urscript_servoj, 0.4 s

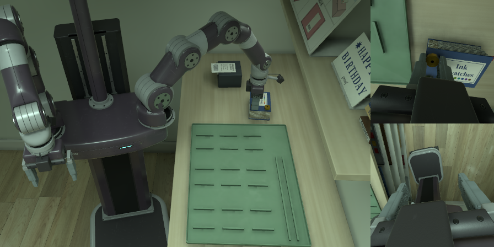R joints -14 -11 20 115 0 56 13, 326 -123 309, 0 0 -100, 0 -100 0, 94. L joints 111 47 16 81 0 36 138, -108 621 74, 0 0 -100, -94 35 0, 23. Torso joints 725. Base. Camera 1040 132 1122, -72 12 -69, 18 98 -3
servoj([-0.2361, -0.1833, 0.3459, 2.0058, 0.0007, 0.9739, 0.2355]) # right
rq_move(0) # right
servoj([1.9422, 0.8284, 0.2754, 1.4055, 0.0012, 0.6320, 2.4159]) # left
rq_move(191) # left
set_torso([0.725])
set_base([0.000, 0.000, 0.0000])

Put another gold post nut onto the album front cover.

servoj([-0.2387, -0.1840, 0.3455, 2.0060, 0.0000, 0.9745, 0.2386]) # right
servoj([1.9434, 0.8338, 0.2803, 1.3993, 0.0030, 0.6302, 2.0652]) # left
rq_move(219) # left
